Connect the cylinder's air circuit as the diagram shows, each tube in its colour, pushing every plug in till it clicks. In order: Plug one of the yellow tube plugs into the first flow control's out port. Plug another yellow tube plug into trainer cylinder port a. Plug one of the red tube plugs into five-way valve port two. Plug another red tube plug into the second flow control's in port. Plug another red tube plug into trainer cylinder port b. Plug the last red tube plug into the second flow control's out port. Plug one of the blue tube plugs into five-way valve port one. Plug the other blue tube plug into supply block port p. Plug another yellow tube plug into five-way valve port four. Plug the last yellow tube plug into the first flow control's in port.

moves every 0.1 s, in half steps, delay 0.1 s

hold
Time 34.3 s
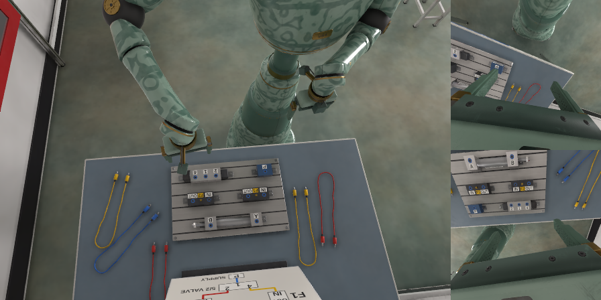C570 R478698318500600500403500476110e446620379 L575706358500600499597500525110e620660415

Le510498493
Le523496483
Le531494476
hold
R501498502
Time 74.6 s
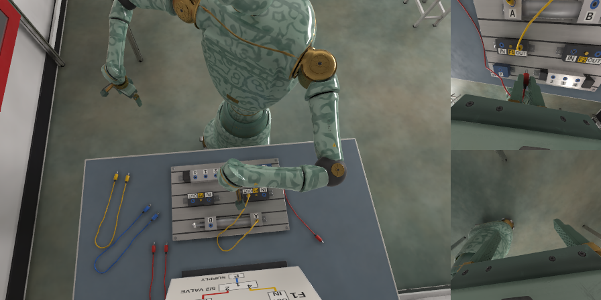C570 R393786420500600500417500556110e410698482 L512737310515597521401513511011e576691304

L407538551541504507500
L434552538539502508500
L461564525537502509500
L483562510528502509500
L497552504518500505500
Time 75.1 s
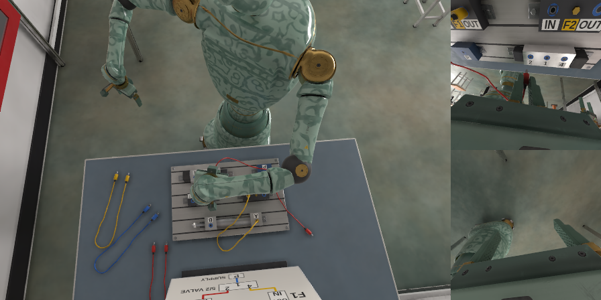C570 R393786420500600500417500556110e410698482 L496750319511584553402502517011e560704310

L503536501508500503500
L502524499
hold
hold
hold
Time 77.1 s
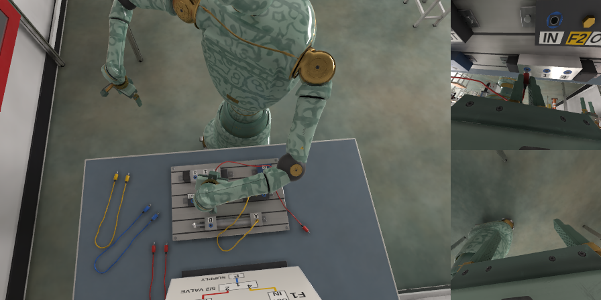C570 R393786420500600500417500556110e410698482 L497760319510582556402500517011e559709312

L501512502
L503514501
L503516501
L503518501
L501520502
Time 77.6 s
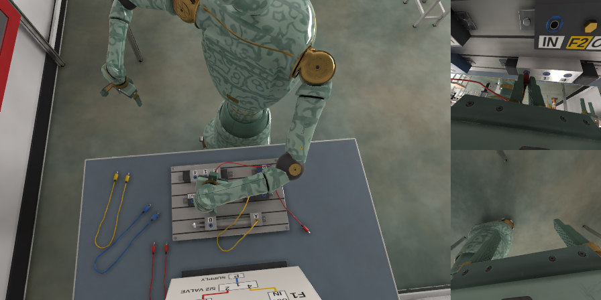C570 R393786420500600500417500556110e410698482 L497761319510582556402500517011e559710313

L501524502
L501526502
L501526502
L501532502
L501536502
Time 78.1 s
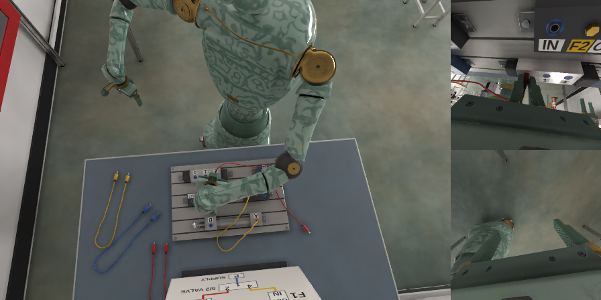C570 R393786420500600500417500556110e410698482 L497763319510581557402500518012e558711314

L498500496500500500500
hold
hold
hold
hold
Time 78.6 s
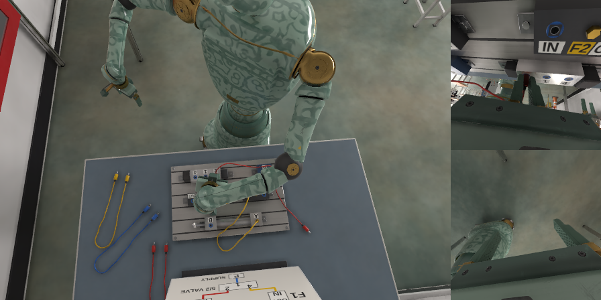C570 R393786420500600500417500556110e410698482 L497763319511581558402500518011e558711314

hold
hold
L500500500500500500500
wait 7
L500500500500500500512
hold
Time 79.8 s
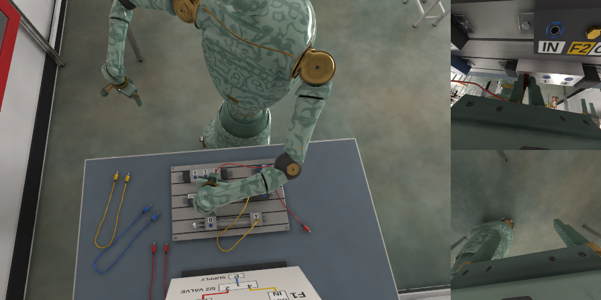C570 R393786420500600500417500556110e410698482 L497763319511581558402501518020e558711314

hold
L499492494
L497484484499500503500
L496474482
L499466485
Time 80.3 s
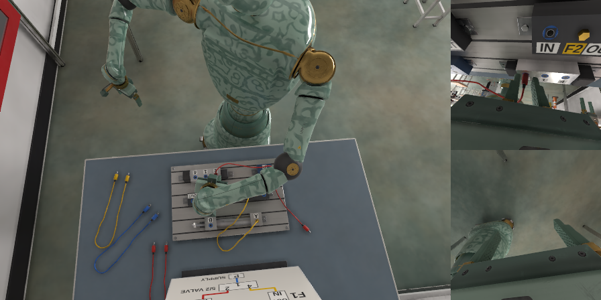C570 R393786420500600500417500556110e410698482 L496761317510581558402500518023e557709313

L513446476496498495500
L533424462491496491522
L560416449481492483500
L585426442467488473500
L603442438458486467500
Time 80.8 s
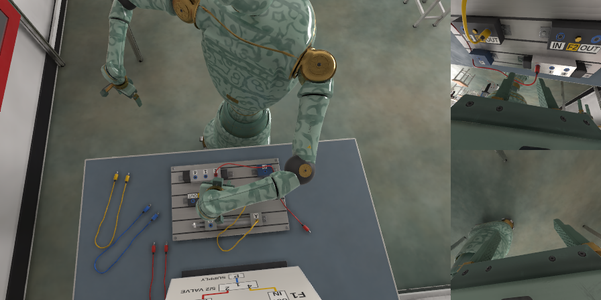C570 R393786420500600500417500556110e410698482 L505744307516586549401511513045e563697307

L614460437455484466500
L619474439451482468500
L625488441449480471500e586450499
L626500443446480475500e588468507
L628510444444480476500
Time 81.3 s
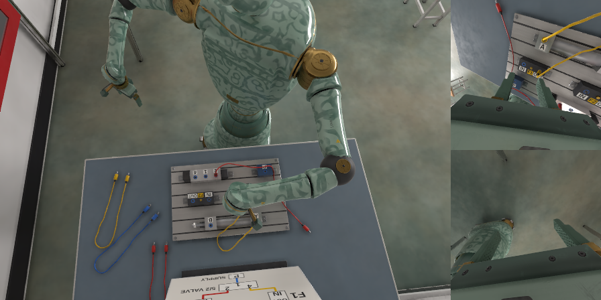C570 R393786420500600500417500556110e410698482 L540736288537592507410538480045e589679303

L625522445444482480500
L621532447443484483500
L616546451440484486500
L614560455438486492500
L597570463437488494500
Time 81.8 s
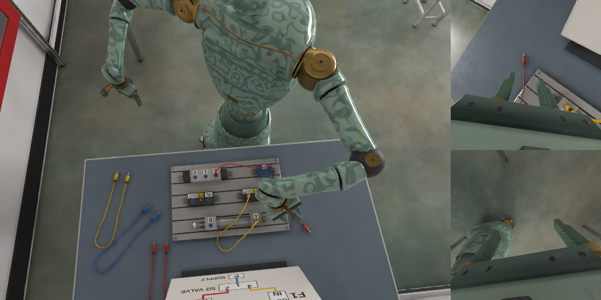C570 R393786420500600500417500556110e410698482 L572747274551580467421529446045e611684311

L575574471438490496500
L550574479445492500500
L530566488453494503500
L515550495468498502500
L506534499485500501500
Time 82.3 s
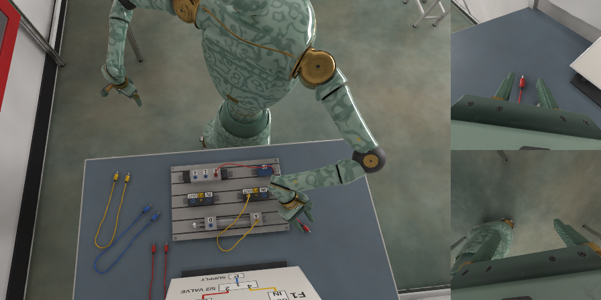C570 R393786420500600500417500556110e410698482 L584764269555558440426501433045e614694315

L501518502
L500506500
hold
hold
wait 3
L505510497500498500484
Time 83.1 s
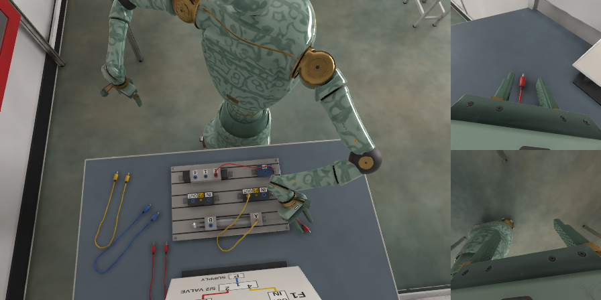C570 R393786420500600500417500556110e410698482 L584766269555557439425500433045e614695315

L511520495
L511524495
L507522497
L504520498500498500500
L502518499
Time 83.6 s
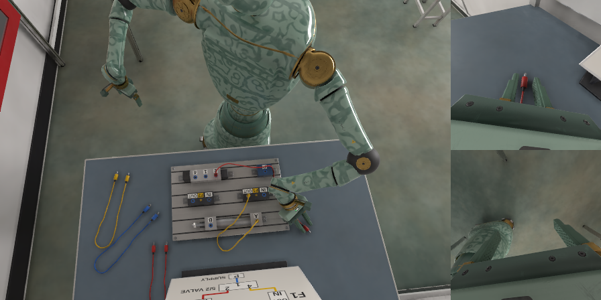C570 R393786420500600500417500556110e410698482 L586772268556557439426500432029e612698315

L500516500
L501510502
L501504502
hold
hold
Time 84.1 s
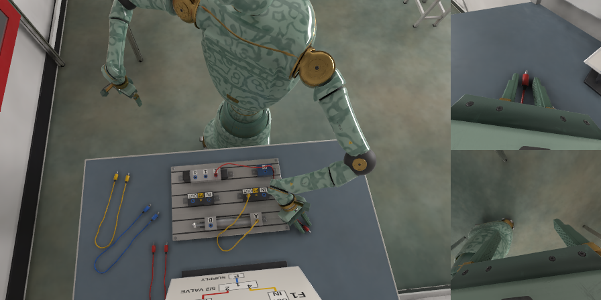C570 R393786420500600500417500556110e410698482 L586774268556557439427500432029e611699315

L501504502501500502470
hold
L503504501502500499500
hold
hold
hold
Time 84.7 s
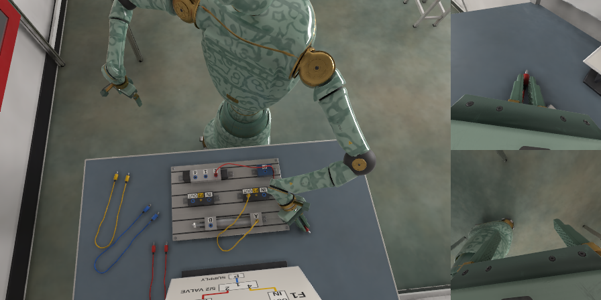C570 R393786420500600500417500556110e410698482 L586774268556556439426499432011e611699315

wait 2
L503494501
L501482502
L494458501502500499500
L485438505505502497500
L469426510513510490500
L451420512523518483500
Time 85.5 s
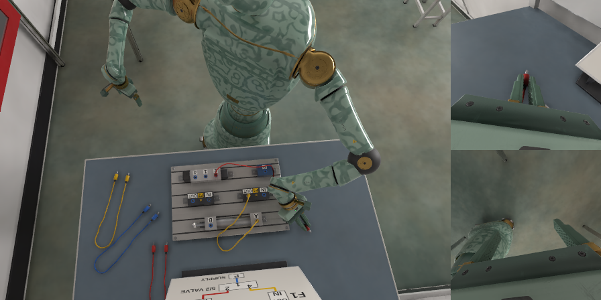C570 R393786420500600500417500556110e410698482 L584764268555558440425503434011e614694315

L434424516535526475500
L424430521543532469500
L415440522545538465500
L411450522548540466500e426470464
L407458524549540468500e411450462
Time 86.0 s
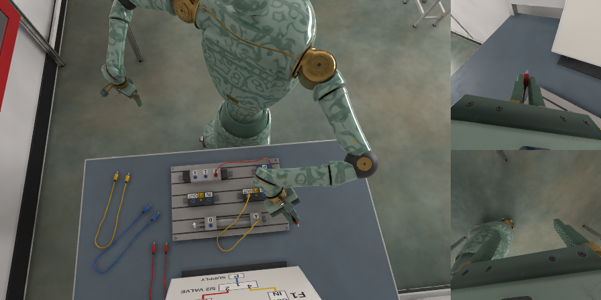C570 R393786420500600500417500556110e410698482 L567747273555563445417538461011e605690310

L406462525549540468500e402440467
L405468528550542470500e400442477
L403474528549542472500e403446486
L403480528550544474500e403460495
L400484527550546474500e406474503
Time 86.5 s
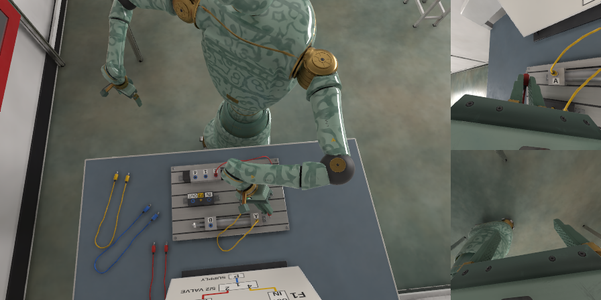C570 R393786420500600500417500556110e410698482 L538737281555570454432569524011e574674302

L400490527548546475500e409490510
L400494527547546478500e412498515
L403502528548548480500e416510520
L403508528548550480500e413516526
L402516527547550482500e413528532
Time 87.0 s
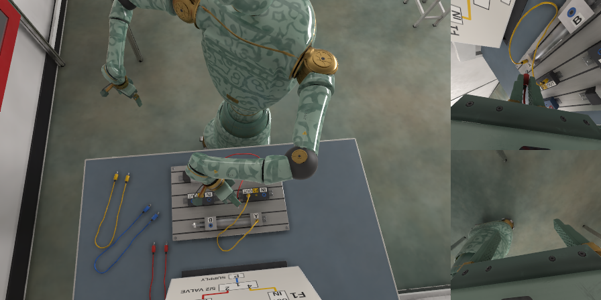C570 R393786420500600500417500556110e410698482 L511736289554576464471557577011e548674307

L408526526545550483500e419536539
L425538520545552483500e432550539
L443550516546552485500
L469558510543548488500
L490558502537544489500
